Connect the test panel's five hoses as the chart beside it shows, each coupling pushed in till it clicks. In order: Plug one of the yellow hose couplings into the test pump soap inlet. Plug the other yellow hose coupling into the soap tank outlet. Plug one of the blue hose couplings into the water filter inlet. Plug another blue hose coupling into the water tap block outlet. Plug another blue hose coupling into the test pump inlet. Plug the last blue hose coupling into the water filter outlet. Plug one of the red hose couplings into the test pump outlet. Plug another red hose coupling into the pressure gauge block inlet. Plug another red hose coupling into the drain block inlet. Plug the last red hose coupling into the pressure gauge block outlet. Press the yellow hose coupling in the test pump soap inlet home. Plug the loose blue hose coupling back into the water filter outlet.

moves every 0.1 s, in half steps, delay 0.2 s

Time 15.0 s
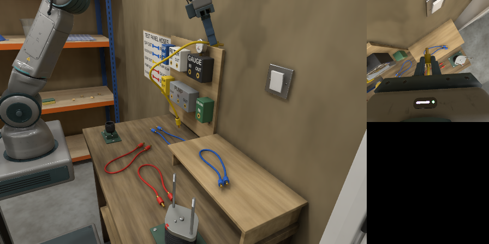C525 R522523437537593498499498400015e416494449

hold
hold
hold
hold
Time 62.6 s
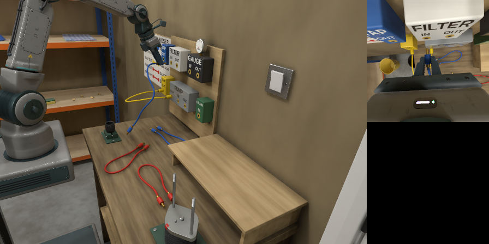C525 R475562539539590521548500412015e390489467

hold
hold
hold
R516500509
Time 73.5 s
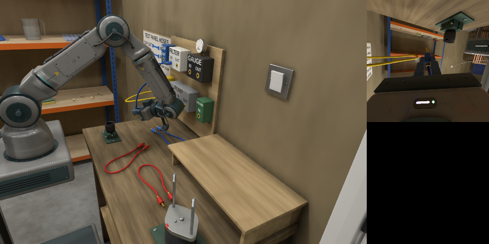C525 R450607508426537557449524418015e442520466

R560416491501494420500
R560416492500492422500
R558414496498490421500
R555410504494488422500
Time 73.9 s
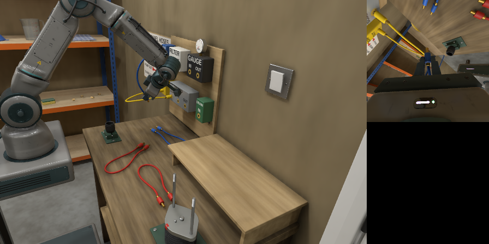C525 R463589506458572555476550417015e419498459

R545406523489486422500
R530408547488486426500
R508416573488488434500
R492428592488490445500
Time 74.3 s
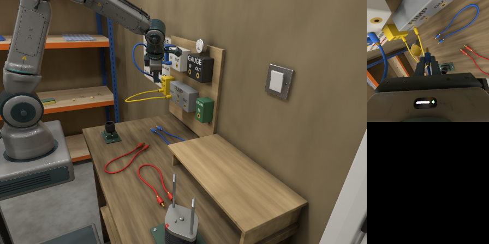C525 R474570509501588548514547413015e399487451

R476440603487492453500
R468452608487492458500
R459474604488494460500
R449498600487494460500
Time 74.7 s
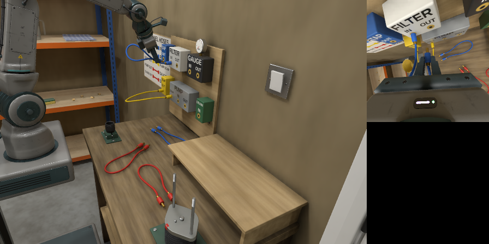C525 R471555529533585540537528411015e387484450

R442532586487494464500
R446556571489494469500
R478550553491496479500
R510530543495500487500
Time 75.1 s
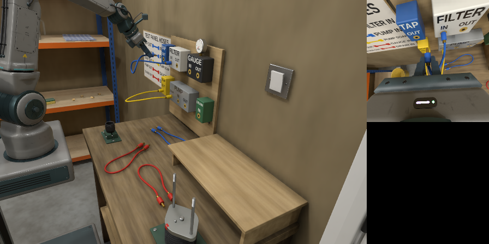C525 R461557549554577534546507411015e383485457

R532514533498500495500
R535506521
R522500509
hold
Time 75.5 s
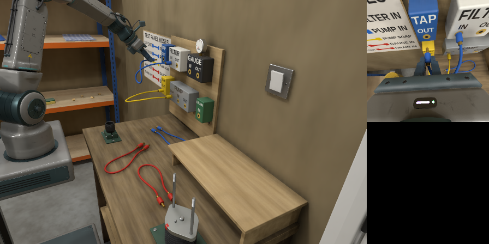C525 R463562558560573532547500412015e383489468

R500498500
hold
hold
hold
hold
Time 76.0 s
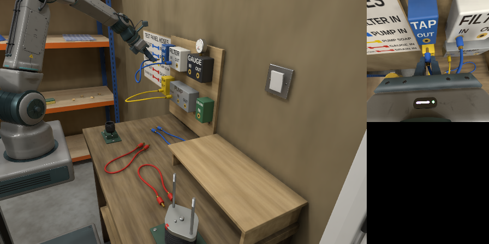C525 R465562559560573533548500412015e384490470

hold
R514500508
R528500516499502502500
R530504517
R527502513
R521498511
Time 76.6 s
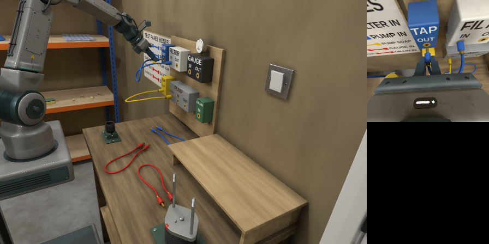C525 R469563561559574532547500412015e386491472

R523500512
R518502510
hold
hold
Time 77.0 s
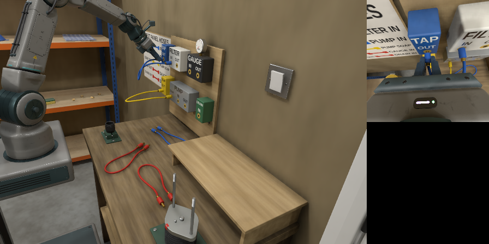C525 R472562563559574531547500412015e389493475

R517500507
R521500511
R525500513
R527500513
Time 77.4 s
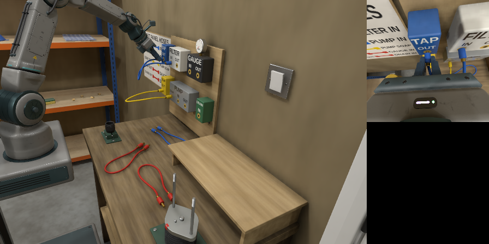C525 R472562563559575531547500412015e390493476

hold
R520500510
R509500504
R499500497
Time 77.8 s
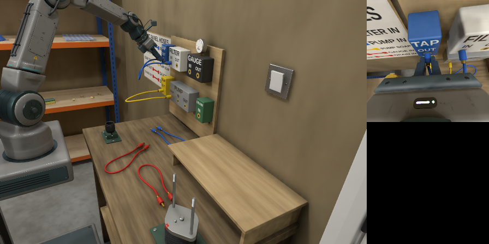C525 R473562564558575531547500412015e391494477

R495500496
hold
hold
R498498495500502500518
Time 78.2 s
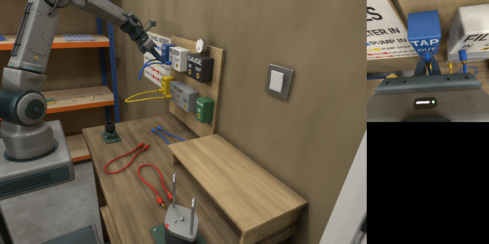C525 R473562564559574532547501412015e390493476

R497498497
hold
hold
R496496498
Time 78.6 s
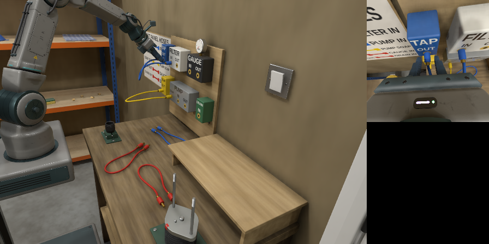C525 R473562563560574532547501412033e390493476

R480478490498498499500
R460458477496496500500
R432456461488482504500
R411470449477466508500
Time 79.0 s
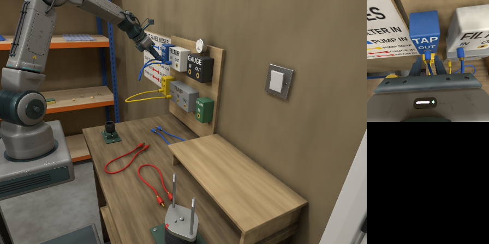C525 R470559562559574532547500412033e388492474

R396482443469452511500
R388490442467442512500
R384494440471438512500
R385494439473436513500
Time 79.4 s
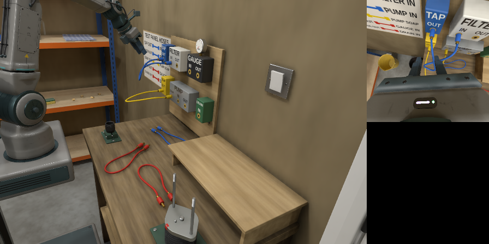C525 R450553551545583533570489430033e383485459

R388494431478432512500
R400494423481430514500
R432494404486434513500
R468496389491440511500e477500421
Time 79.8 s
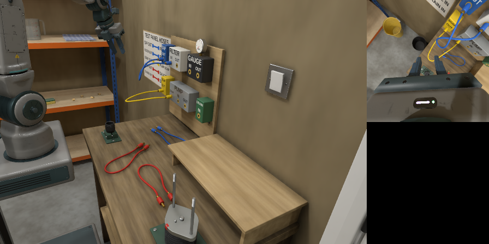C525 R425552538521592534596487474033e375482442

R508498384494452508500
R538504388497462507500
R559520401499468508500
R570536416500470506500
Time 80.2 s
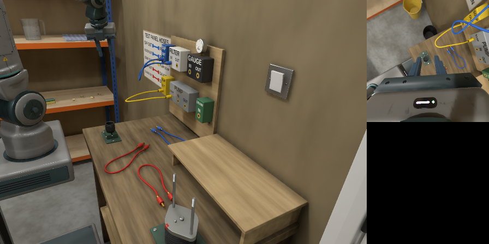C525 R420550514501594534599494515033e369482425

R574562447500472506500
R571586480500474504500
R568598509501476503500
R562600524503478503500
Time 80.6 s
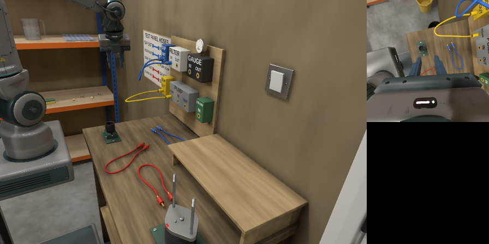C525 R435561499488594533593499536033e372482427

R559602531503482503500
R558604533503482503500
R555602534504482502500
R556602532504482502500
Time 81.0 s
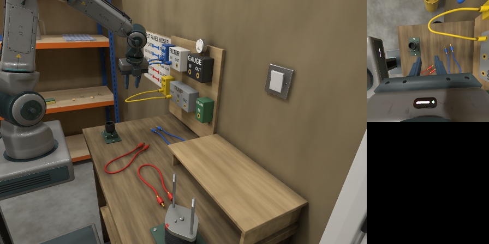C525 R448583504480593532586501551033e387484451

R556602532506482502500
R557602535506482502500e587572571
R555600534506484502500e584578563
R551594532506484502500e579578549
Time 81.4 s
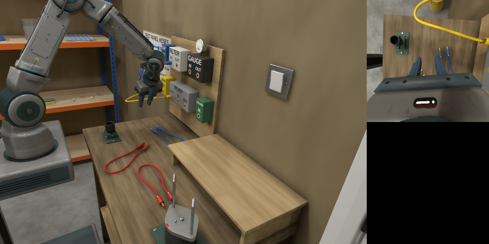C525 R461605511473591532578501562033e407496470

R542574524506486502500e563566531
R529552519504490502500
R514526512503496499500
hold
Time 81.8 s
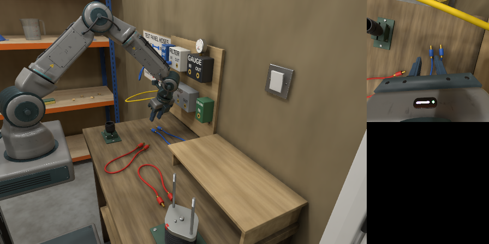C525 R471624516467589531570501571033e424512482

R500500500
hold
R499504502
R497524507500504500500
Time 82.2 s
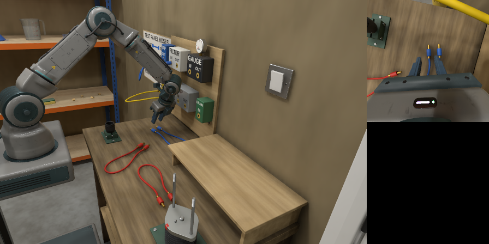C525 R472626517468589532570500572033e426516483

R493546512502506501500
R491558516501506503500
R489558515501506503500
R490548513
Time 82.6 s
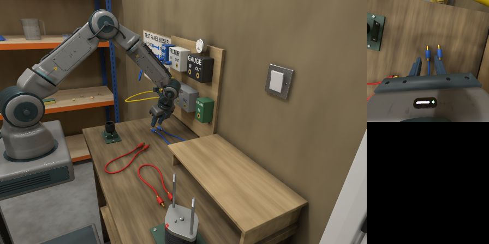C525 R471633519468589533572500570033e428518484

R492534508e505518515
R497518503
R499506502
hold
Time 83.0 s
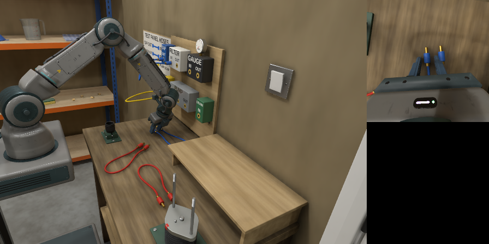C525 R469642522468588534573500568033e431524487

hold
R500500500500500500467
hold
hold
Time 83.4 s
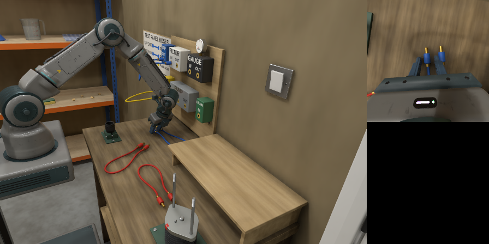C525 R469643522468588534573500568033e431524487

hold
R500486500
R501458498499502497500
R504432495496510498500
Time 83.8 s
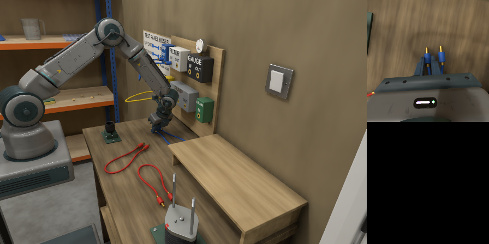C525 R469642522468588534573500568015e431524487

R506418490492522499500
R512412486486538498500e442442489
R517406481484550496500e433440489
R520404478484558496500e431442484
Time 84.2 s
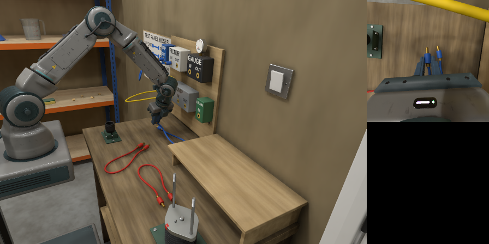C525 R471627520474590534581502559015e425516484

R521402476484560496500
R521402476489560495500
R521402476492562494500
R523402477494562493500
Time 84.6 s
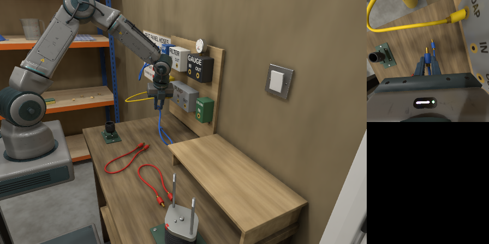C525 R475606515491595531598503518015e410503481

R522400479499562493500e439466474
R522408474501564492500e443472476
R522424473503566493500e449478476
R521462470508564492500e463486485
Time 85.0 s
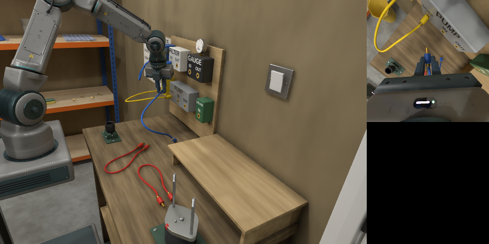C525 R479584510510595529596498471015e397494474

R520512467510558491500
R515556469509548493500
R510586476507536494500
R501596492506528496500
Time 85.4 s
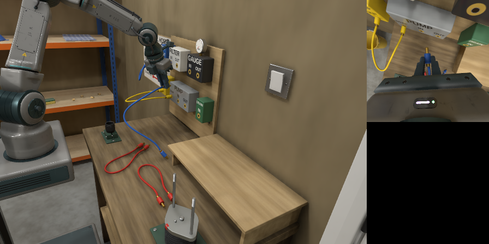C525 R484580503529592525573496432015e388490471

R488594512508524497500
R474572537509524495500e499518539
R462538564506520496500
R471514575505514498500
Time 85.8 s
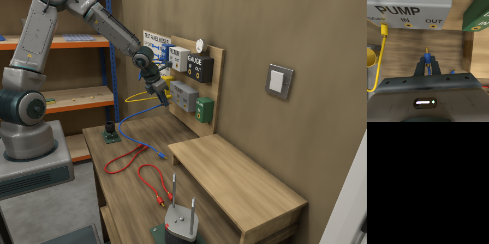C525 R483600503537590523556498417015e392494476

R502504562503508499500
R529500540503504499500
R536500528
R528500516500500500500
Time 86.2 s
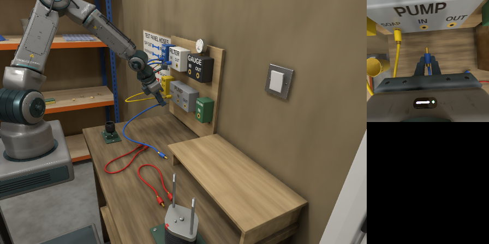C525 R480604517541589522548500412015e387498486

R515498506
hold
hold
hold
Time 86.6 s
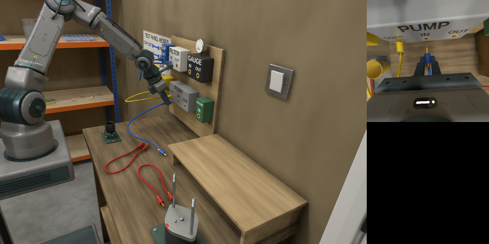C525 R485604520541588522547500412015e390502490

hold
hold
R512500507499502502500
R524498515498504504500
R528500516498502504500
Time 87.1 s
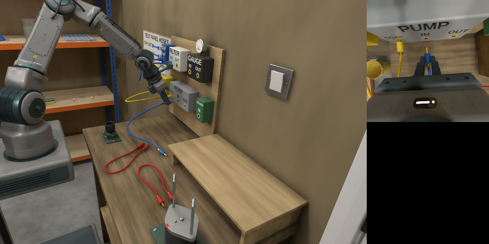C525 R486603520541588522547500412015e390502490

R523500512
R520498509
R518498510
R516502509
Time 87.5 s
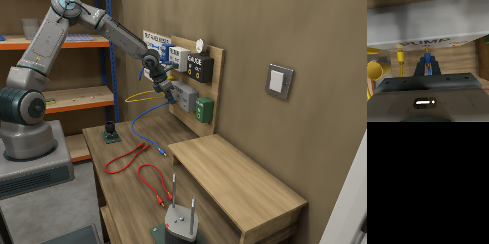C525 R491603523539590521546500411015e393506494

hold
hold
hold
hold
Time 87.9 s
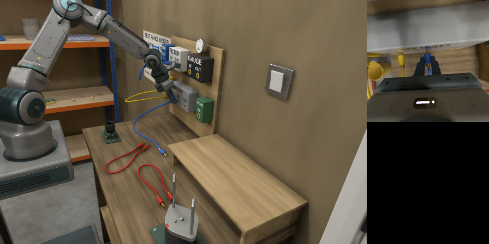C525 R493603524539590521546500411015e395507495

hold
R514500508e502512512
R521500511e509518515
R525500513
R527500513
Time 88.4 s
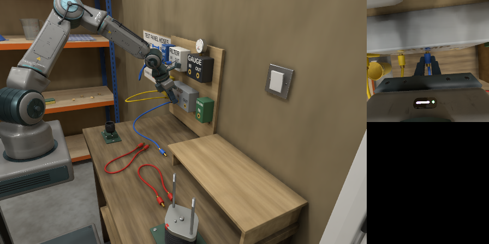C525 R493603524539590520546500411015e395508496

R521500511
R520500510
R507500505
R496500498
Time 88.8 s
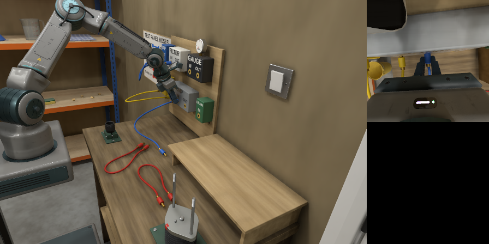C525 R494603525538590520546500411015e396510497

R494500498
hold
hold
hold
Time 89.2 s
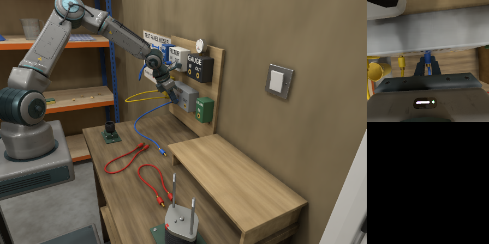C525 R494603525540589521546500411015e395508496

R495500496500500500518
hold
R497498497
hold
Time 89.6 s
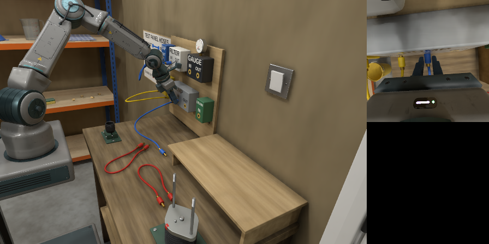C525 R494603525540589521546500411033e395508496

R493486495
R481460488
R473446465502514505500
R474454433506534516500
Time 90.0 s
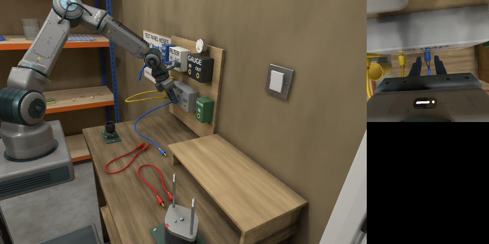C525 R492601524540589521546500411033e394507495

R480476409511552524500e483484484
R484498398513564527500
R487524401510570528500
R489546408508572527500
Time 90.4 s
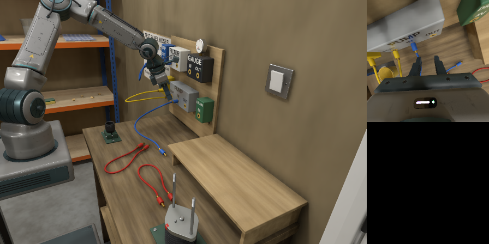C525 R487593508534593516518511402033e388501490

R490566416507574525500e532536533
R489578422506574522500e541546541
R489586428502572520500e548554542
R489586433500570520500e553558540
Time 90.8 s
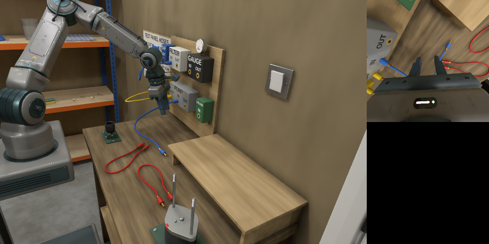C525 R484604489522597507462516409033e392505494

R491576444500562515500e547556533
R493558456498548510500
R495536472498530506500
R498514488
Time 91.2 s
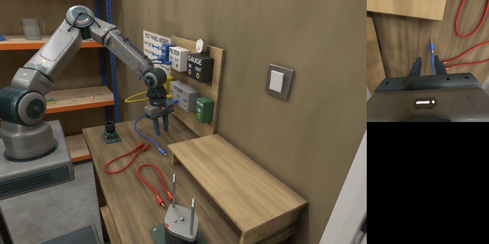C525 R482621476511599500422509439033e403517502

R501502498499502502500
R500500500
hold
R500514500498496495497
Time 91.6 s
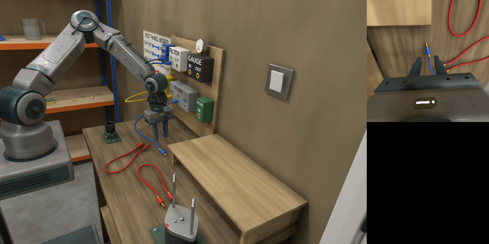C525 R481624473509600498416506446033e406521504

R504540502493490486500
R504560502491486481500
R504568500491486481500e503528519
R505560498493490486500
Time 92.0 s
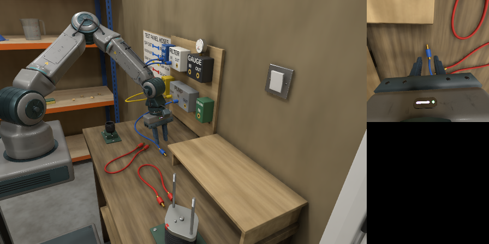C525 R482630473515599495419510442030e405523505

R507546499495496491500
R505530498
hold
hold
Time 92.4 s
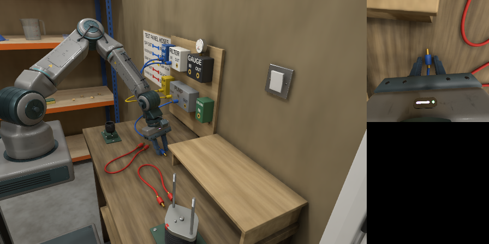C525 R483642473524597491424514437030e408528508

R500506500
R499504502502500501470
hold
hold
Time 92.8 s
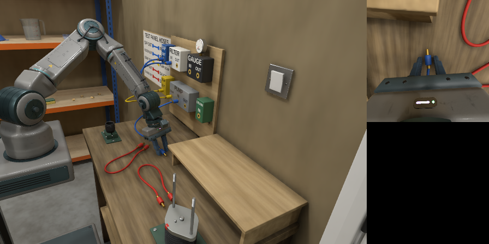C525 R483642473524597491424513437030e408529508

hold
R502498501
R502474501
R502442501500496500500
R502414505498484499500e460454486
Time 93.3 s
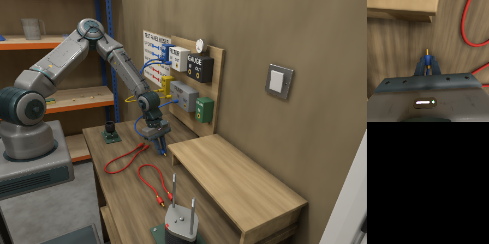C525 R483642473524597492424513437015e408528508

R505400509498472499500e455446477
R510388513498460499500e456436464
R511382515497452497500e457432454
R509380521495450496500e456434449
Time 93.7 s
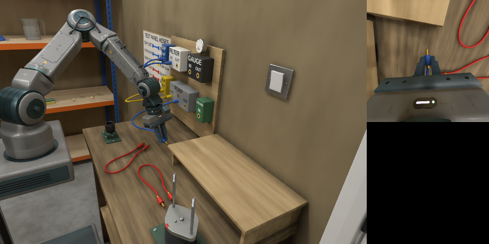C525 R484625474526596494432514428015e401519504

R505380528495448496500e454440448
R500386541496446494500e451448451
R491394557495444491500
R479406576493446491500
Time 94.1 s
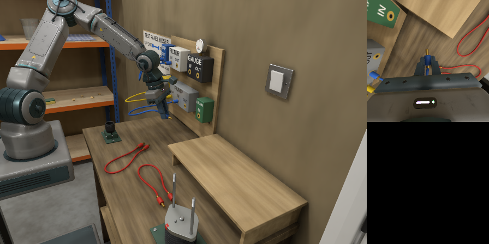C525 R486599479529596502464513408015e390504493

R472420588493448491500
R468430597494448489500
R465436600494450489500e458486480
R465440600494452489500e465492490
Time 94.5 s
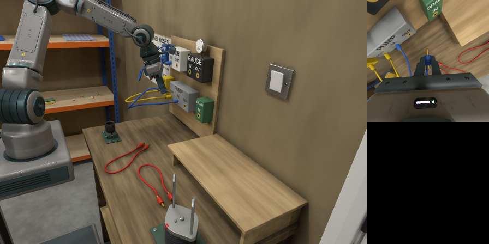C525 R482578495533594510505509401015e379496484

R471444596494456489500e477496493
R496460576497470492500
R522478555499484497500
R537494537498492499500
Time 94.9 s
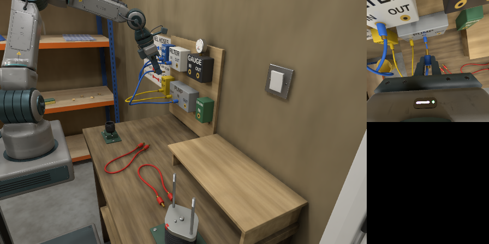C525 R475565516536591518541502409015e371494481

R536500524500498500500
R521500511
hold
hold
